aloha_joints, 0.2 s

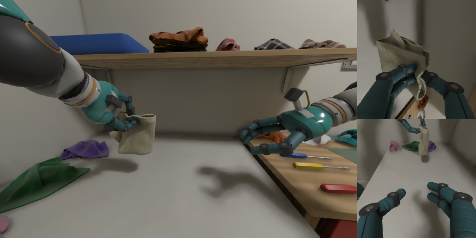R joints 40 57 -29 92 116 -65 21, 480 -165 939, 9 85 -52, 100 -7 5, 41, tips 0 -30 145, 12 28 146, -12 28 146. L joints 126 53 -140 126 12 -51 -44, 534 165 980, 81 -13 -58, 57 -10 82, 4, tips 0 14 145, 12 -7 146, -12 -6 146. Torso joints 484. Base. Head 3 17. Camera 201 5 1085, 95 5 -30, 5 -100 0
[2.193, 0.923, -2.441, 2.199, 0.216, -0.884, -0.767, 0.03, 0.000, 0.014, 0.145, 0.012, -0.007, 0.146, -0.012, -0.006, 0.146, 0.695, 1.000, -0.499, 1.606, 2.022, -1.127, 0.366, 0.33, 0.000, -0.030, 0.145, 0.012, 0.028, 0.146, -0.012, 0.028, 0.146, 0.484, 0.000, 0.000, 0.000, 0.052, 0.300]

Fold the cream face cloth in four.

[2.193, 0.924, -2.440, 2.199, 0.217, -0.884, -0.767, 0.00, 0.000, 0.011, 0.144, 0.012, -0.004, 0.145, -0.012, -0.003, 0.145, 0.695, 1.000, -0.499, 1.606, 2.023, -1.127, 0.366, 0.32, 0.000, -0.029, 0.145, 0.012, 0.029, 0.147, -0.012, 0.028, 0.146, 0.484, 0.000, 0.000, 0.000, 0.054, 0.301]
